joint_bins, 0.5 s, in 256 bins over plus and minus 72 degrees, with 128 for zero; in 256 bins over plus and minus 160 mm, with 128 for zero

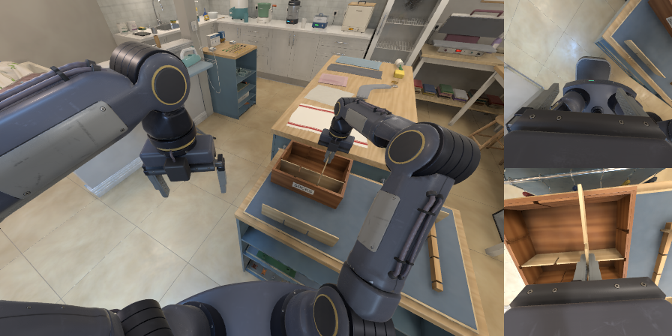R joints 9 35 -3 67 -19 75 28, 552 -364 150, 1 -1 -100, -58 -82 0, 3. L joints -48 3 -3 91 -14 100 44, 295 91 355, 0 0 -100, 0 -100 0, 110. Torso joints 513. Base. Camera 52 -8 666, 68 -6 -73, -9 -100 0

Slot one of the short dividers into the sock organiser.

130 131 127 133 128 119 129 1 128 128 128 128 128 128 128 255 128 128 128 128
